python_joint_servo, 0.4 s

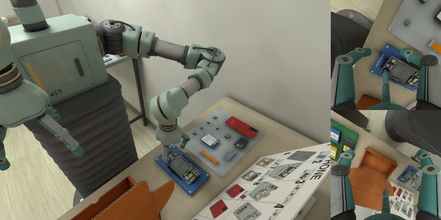R joints 151 27 -126 131 -66 71 145, 311 -121 299, 0 0 -100, 0 100 0, 142, tips 0 -82 147, 71 41 147, -71 41 147. L joints 73 43 -90 126 -143 115 106, 366 196 31, -6 11 -99, 49 87 6, 72, tips 0 45 147, 39 -22 147, -37 -21 145. Torso joints 399. Base. Camera 684 -86 608, -58 48 -66, 67 75 -4
right.servo_j([2.628, 0.463, -2.198, 2.292, -1.148, 1.239, 2.535])
right.gripper.move(0.142)
right.move_thumb(0.000, -0.082, 0.147)
right.move_index(0.071, 0.041, 0.147)
right.move_middle(-0.071, 0.041, 0.147)
left.servo_j([1.278, 0.750, -1.579, 2.198, -2.493, 2.012, 1.846])
left.gripper.move(0.072)
left.move_thumb(0.000, 0.045, 0.147)
left.move_index(0.039, -0.022, 0.147)
left.move_middle(-0.037, -0.021, 0.145)
torso.move(0.399)
base.move(0.000, 0.000, 0.000)

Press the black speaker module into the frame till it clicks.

right.servo_j([2.623, 0.459, -2.199, 2.282, -1.147, 1.243, 2.528])
left.servo_j([1.245, 0.747, -1.603, 2.168, -2.514, 1.992, 1.839])
left.gripper.move(0.076)
left.move_thumb(0.000, 0.044, 0.147)
left.move_index(0.039, -0.023, 0.146)
left.move_middle(-0.041, -0.024, 0.148)
